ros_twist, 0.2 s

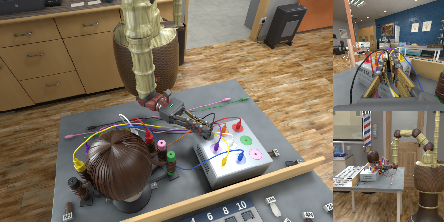R 664 101 130, 79 61 4, 61 -79 3, 12. Base. Camera 1037 -115 674, -66 14 -74, 23 97 -2

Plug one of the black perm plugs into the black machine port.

twist: {linear: {x: 0.003, y: 0.000, z: -0.029}, angular: {x: 0.00, y: 0.00, z: 0.00}}
gripper: {position: 0.000}
cmd_vel: {linear: {x: 0.000, y: 0.000}, angular: {z: 0.00}}
